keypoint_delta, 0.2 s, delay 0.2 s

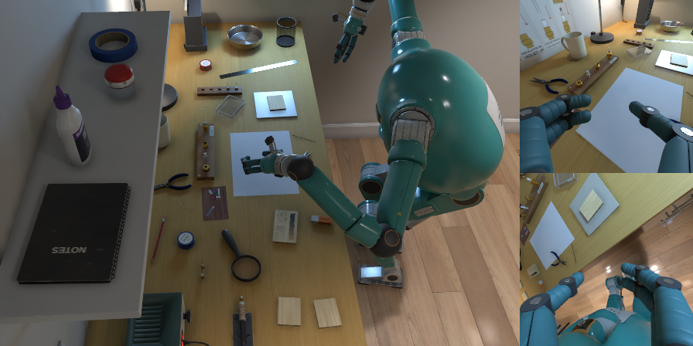R 297 1101 1586, -31 90 -30, 43 42 80, 52, tips 0 -41 146, 12 28 147, -12 28 147. L -2 1168 1149, -53 52 67, 81 9 58, 50, tips 0 40 140, 12 -27 131, -12 -27 131. Base. Camera 1294, 1 73 68, 100 -1 0

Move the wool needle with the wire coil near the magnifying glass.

R501500500494506524502494476t500510499i500492499m500492499 L492499545486530462531540484t500486490i500512500m500512500
